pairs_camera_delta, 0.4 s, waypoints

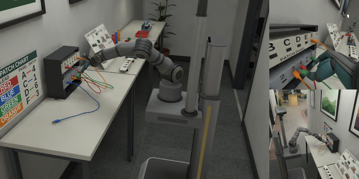R -333 -119 1721, -67 68 30, -5 -44 90, 12, tips 13 22 104, 13 57 105, 6 37 62. Base. Camera 797, 2 -90 -44

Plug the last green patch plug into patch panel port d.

position x=+39 y=+28 z=+25 rotation rx=+0.3 ry=-0.5 rz=-0.8 grip=-3 thumb thumb_x=+0 thumb_y=+2 thumb_z=-1 index index_x=+1 index_y=-4 index_z=-1 middle middle_x=-1 middle_y=+0 middle_z=+0
